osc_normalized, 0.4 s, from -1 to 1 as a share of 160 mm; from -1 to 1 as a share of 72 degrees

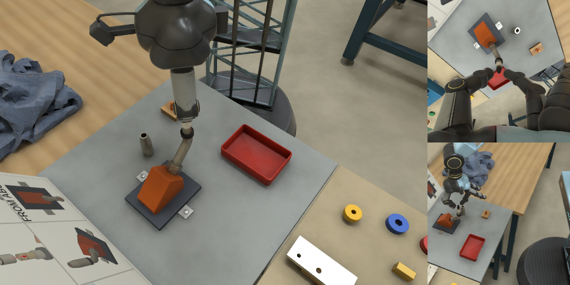R 687 53 209, 0 0 -100, -88 -47 0, 20, tips 0 -23 175, 30 125 157, 0 20 177, -30 124 158. Camera 1002 202 564, -57 -18 -80, -31 95 1

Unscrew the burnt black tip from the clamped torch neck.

[0.002, 0.002, -0.044, 0.000, -0.002, -0.170, 0.69, 0.000, 0.000, 0.000, 0.000, 0.000, 0.000, 0.000, 0.000, 0.000, 0.000, 0.000, 0.000]
